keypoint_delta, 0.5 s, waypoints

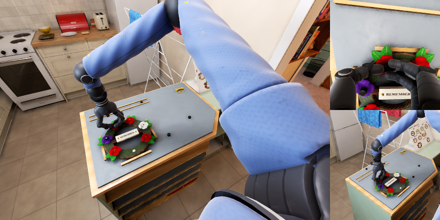R -299 631 550, 6 100 4, 88 -7 47, 5, tips 0 -14 158, 15 16 161, -15 11 159. Base. Camera 682, 0 68 74, 100 0 0

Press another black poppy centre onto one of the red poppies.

R500498500505499501496500497t500507496i500491496m500496499 B500500500
